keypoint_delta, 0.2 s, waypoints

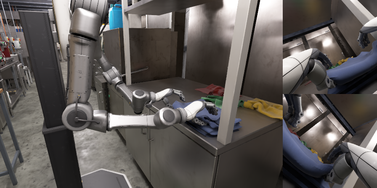R 298 347 658, 76 62 18, 55 -77 32, 43, tips 14 21 134, 25 80 136, 6 80 136, -11 81 131. L 208 350 835, 77 63 4, -62 76 -20, 44, tips 14 -21 134, 25 -80 135, 7 -81 135, -12 -81 131. Base. Camera 1280, -1 32 95, 100 2 0

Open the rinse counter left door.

R494495498498504499503497502t500500500i501501500m500500500r500500500 L494495500498504500503497502t500500500i500500500m500500499r500500500 B500500500
